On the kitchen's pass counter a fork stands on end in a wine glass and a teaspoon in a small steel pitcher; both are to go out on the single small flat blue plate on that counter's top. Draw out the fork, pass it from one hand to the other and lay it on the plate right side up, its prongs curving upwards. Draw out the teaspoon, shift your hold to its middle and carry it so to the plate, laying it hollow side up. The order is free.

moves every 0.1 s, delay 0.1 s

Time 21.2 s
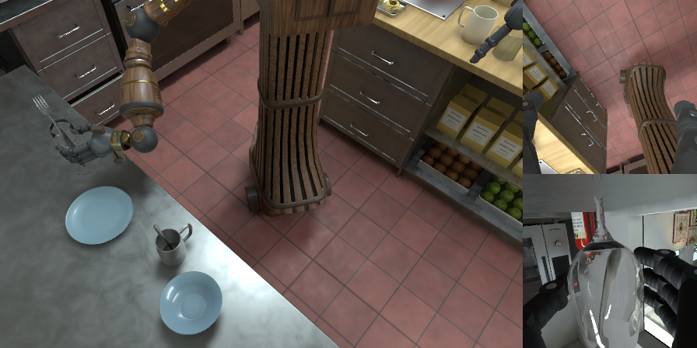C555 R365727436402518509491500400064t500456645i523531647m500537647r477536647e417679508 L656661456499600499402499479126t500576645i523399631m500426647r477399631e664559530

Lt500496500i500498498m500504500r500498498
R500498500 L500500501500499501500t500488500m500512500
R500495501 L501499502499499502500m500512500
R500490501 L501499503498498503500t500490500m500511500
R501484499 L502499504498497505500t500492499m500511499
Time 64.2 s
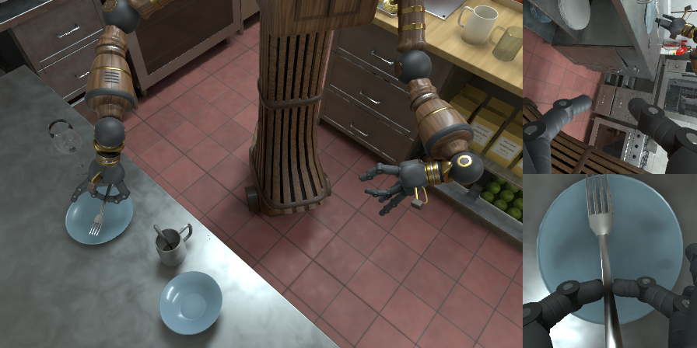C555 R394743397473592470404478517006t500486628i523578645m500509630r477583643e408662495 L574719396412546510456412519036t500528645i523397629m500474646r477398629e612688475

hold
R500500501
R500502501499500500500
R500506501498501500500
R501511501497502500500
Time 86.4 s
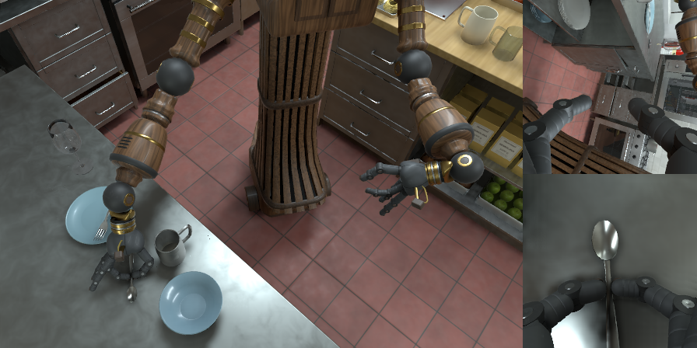C555 R418757344502580441402489482004t500487629i523592638m500509631r477593636e447679453 L575719396412546510456412519036t500528645i523397629m500474646r477398629e612688475

Ri500495503r500493504
Ri500494503r500494504
R501500500
R501499500
R502496500
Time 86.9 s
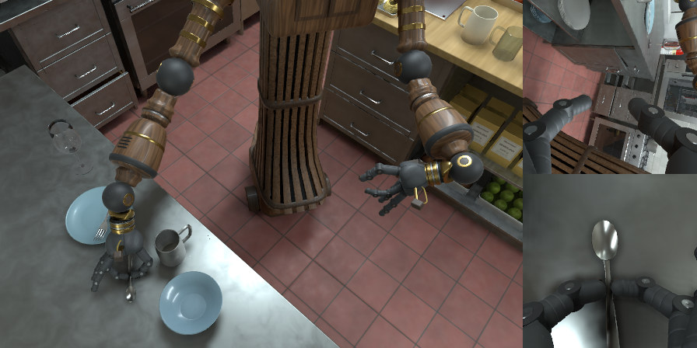C555 R418756344502580441402489482004t500487629i523584642m500509631r477591638e447679453 L574719396412546510456412519036t500528645i523397629m500474646r477398629e612688474

R502492500r500493504
R499486501 L500499501
R496482503r500494503 L500499501
R492479505499501501500 L501500501
R487479508499502502500 L501500500
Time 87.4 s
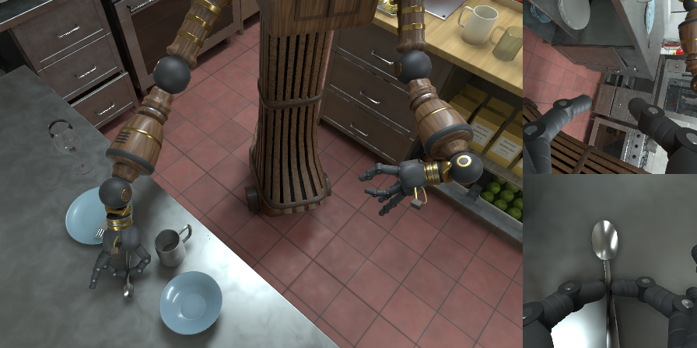C555 R417751345502580441402489482004t500487629i523583643m500509631r477584641e444680457 L574719396412546510456412519036t500528645i523397629m500474646r477398629e612688474

R478479514498503502500
R471480521498503503500
R467482529498503504500
R467483535498504503500
R470487539499505502500
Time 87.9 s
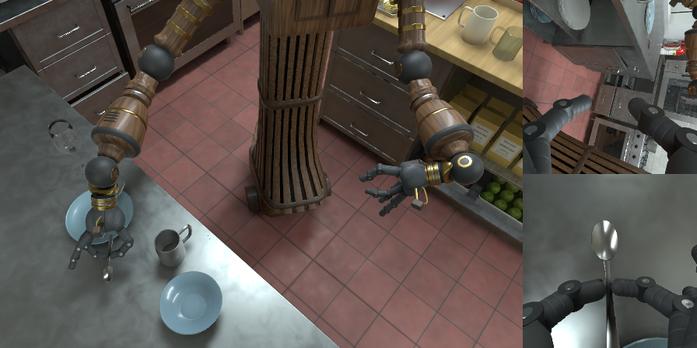C555 R404741354495579439402484487004t500487629i523583643m500509631r477582643e430680472 L574719395412546510456412518036t500528645i523397629m500474646r477398629e612688474

R473491542500506501500
R477497544502507498500
R479503544503508496500
R478508542503510496500
R478511540503512495500
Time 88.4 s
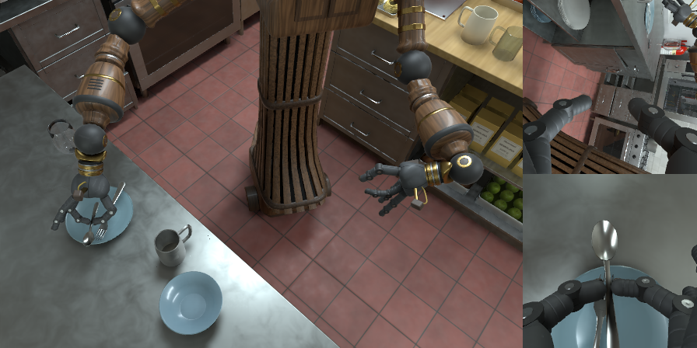C555 R390737377487580441401484500004t500487629i523583643m500509631r477582643e410665492 L574719395412546510456412518036t500528645i523397629m500474646r477398629e612688474

R478510533503511495500 L500499501
R480509525502510496500
R484507517502508497500
R490504510501505499500
R495501505 L500500500
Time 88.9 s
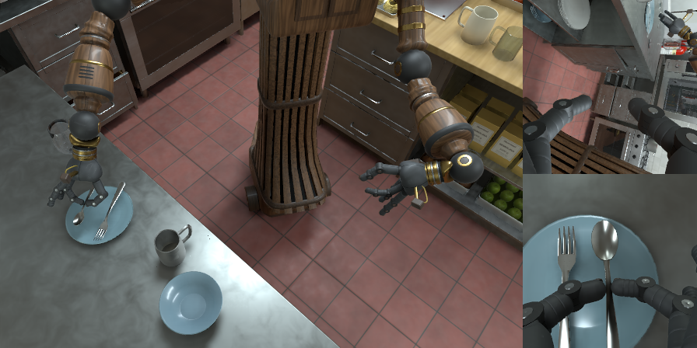C555 R380743393483583447402492518004t500487629i523583643m500509631r477582643e404652497 L575719396412546510456412519036t500528645i523397629m500474646r477398629e612688475

hold
hold
hold
R501500499
hold
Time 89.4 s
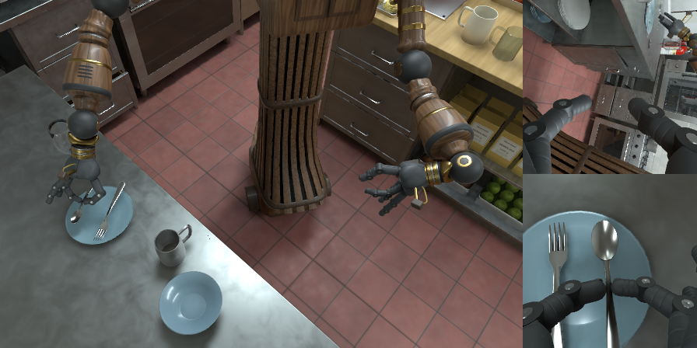C555 R378743394482583447402491520004t500487629i523583643m500509631r477582643e403651497 L574719396412546510456412519036t500528645i523397629m500474646r477398629e612688474

R500501500
R500503500
R500507502500501501500
R500511501500501502500 L500499501
R501514498
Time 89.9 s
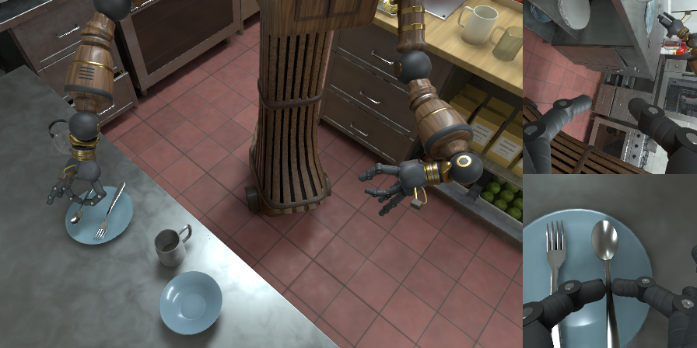C555 R378745395481583448403491520004t500487629i523583643m500509631r477582643e404654498 L574719396412546511456412519036t500528645i523397629m500474646r477398629e612689475

R502515497500500502500 L501500499
R502514498 L501500499
R501510500
R500506502
R499503502
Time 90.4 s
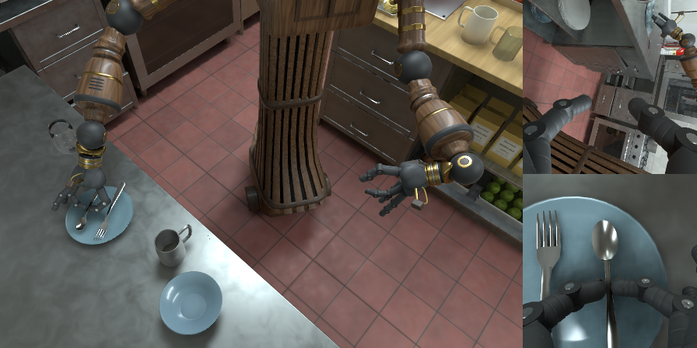C555 R379752393479583448403488520004t500487629i523583643m500509631r477582643e409666499 L575719395412546510456412518036t500528645i523397629m500474646r477398629e612688475

hold
R499500501
hold
hold
hold
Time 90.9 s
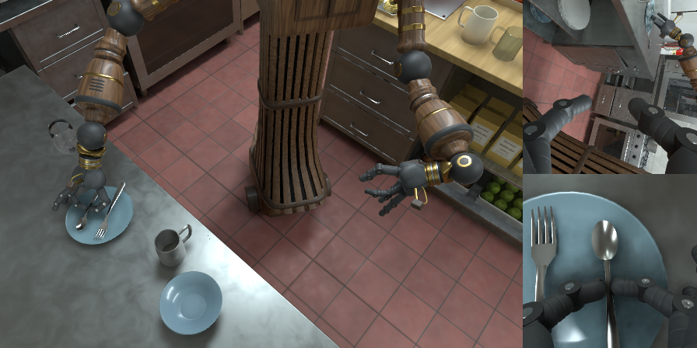C555 R378753394479583448403488521004t500487629i523583643m500509631r477582643e410666499 L574719395412546510456412519036t500528645i523397629m500474646r477398629e612689474

R500499501 L500499501
Rm500496498
R500500501t500501499m500499499
Rt500499500m500501500 L499500499
Rt500497500m500502500
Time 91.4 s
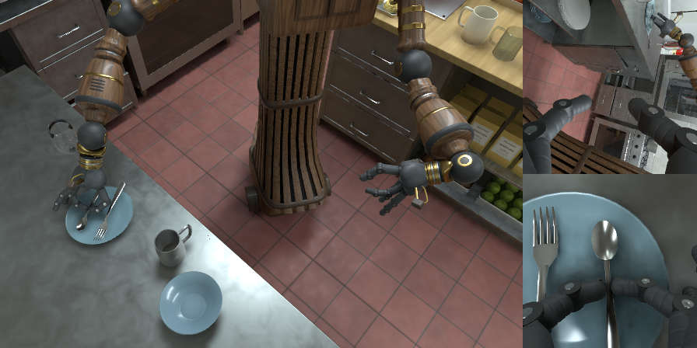C555 R379753394479583448403488521004t500487629i523583643m500509631r477582643e410666499 L575719396412546510456412519036t500528645i523397629m500474646r477398629e612688475

Rt500496500m500504500
R500499501t500495500m500505500
Ri500510494m500506500r500510495
Ri500515491r500515491
Ri500516490r500516490
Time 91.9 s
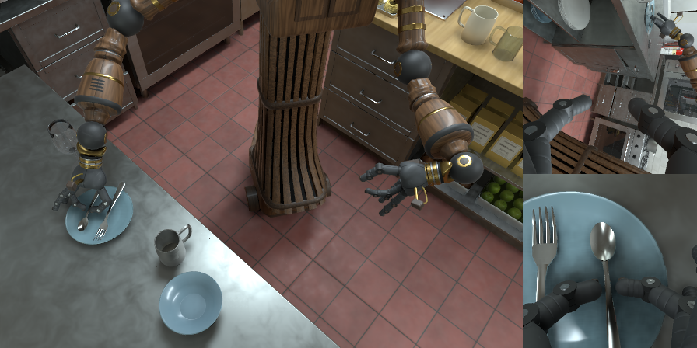C555 R379753394479583448403488521014t500483629i523584642m500514631r477583642e409666499 L574719396412546510456412519036t500528645i523397629m500474646r477398629e612688474

R500499500i500511492r500512491 L500499501
R500499500500500500500i500506495
R501500499i500503497r500503497
R502500498i500504496r500503497 L502500500
R501499499
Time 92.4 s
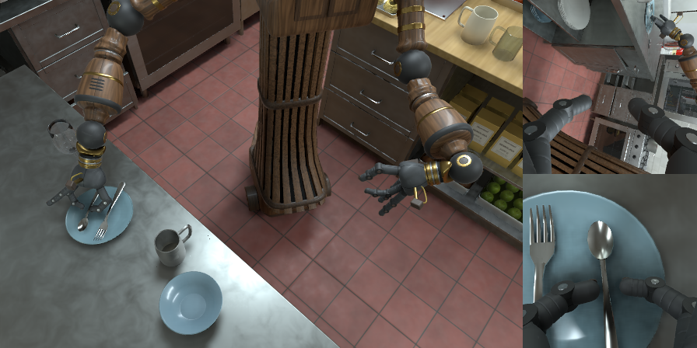C555 R378753394479583448403488521018t500482629i523599632m500517631r477599632e410667499 L574719396412546510456412519036t500528645i523397629m500474646r477398629e612688474

R500497500i500503498
R499492501
R499487500i500504497
R496480497i500502498 L499500500
R493475492t500496500m500504500
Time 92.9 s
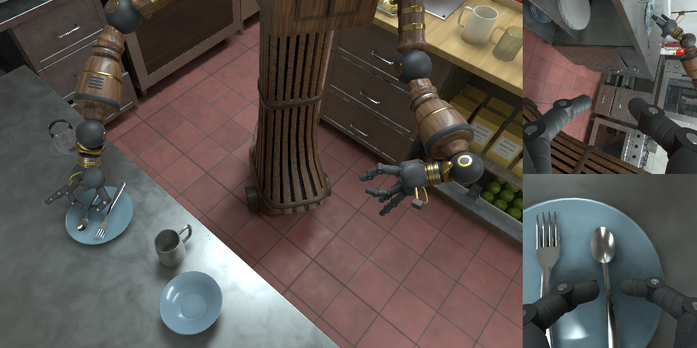C555 R379750394479583448403488521018t500481629i523602630m500517631r477599632e408663499 L575719396412546510456412519036t500528645i523397629m500474646r477398629e612688475

R489471485t500488501m500513499
R487471482t500484502i500502498m500516501
R489477484
R493486490
R497493496t500496500 L500499501
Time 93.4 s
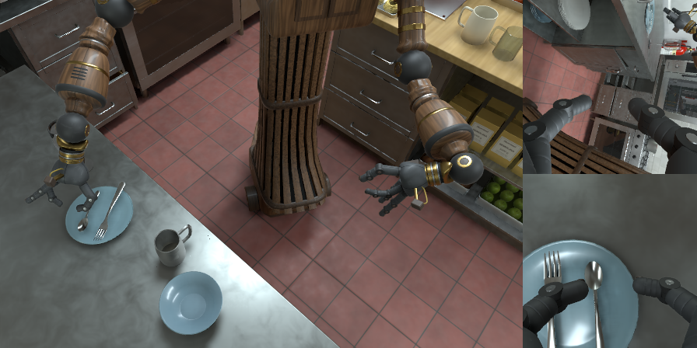C555 R373737386479583448403488521043t500469630i523600631m500530631r477599632e406656494 L574719395412546510456412519036t500528645i523397629m500474646r477398629e612688474

hold
hold
L500499501
hold
hold
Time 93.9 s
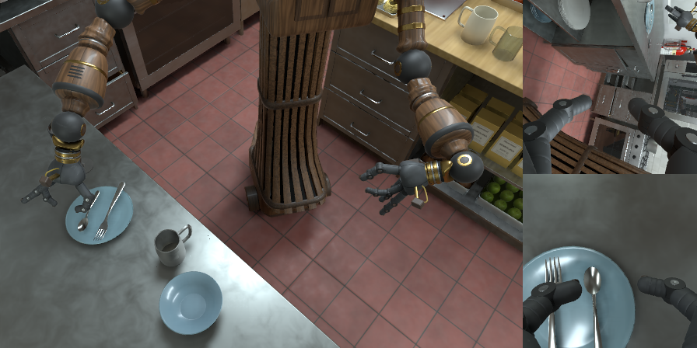C555 R372735385479583448403488521050t500465630i523601631m500533632r477599632e406656493 L575719396412546510456412519036t500528645i523397629m500474646r477398629e612688475

L499500499
hold
hold
hold
L501500501
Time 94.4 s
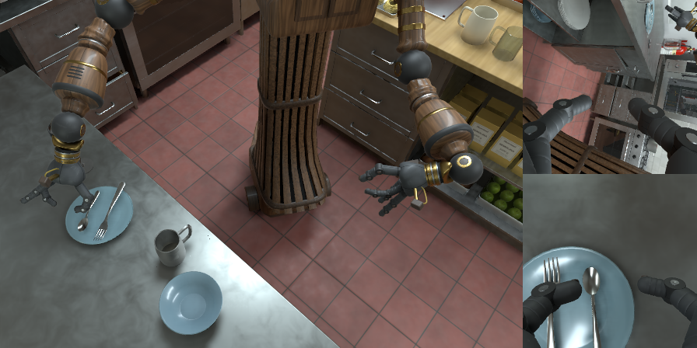C555 R372735385479583448403488521050t500465630i523601631m500533632r477599632e406656493 L574719396412546510456412519036t500528645i523397629m500474646r477398629e612688474

R501500499
hold
hold
hold
hold
hold
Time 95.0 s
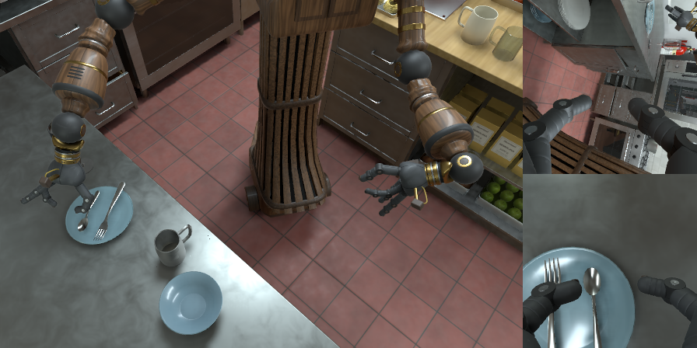C555 R372735385479583448403488521050t500465630i523601631m500533632r477599632e406656493 L574719396412546510456412519036t500528645i523397629m500474646r477398629e612688475

hold
L500499501
R500499501
R500499500
R501500499 L501500500
R501500499
done
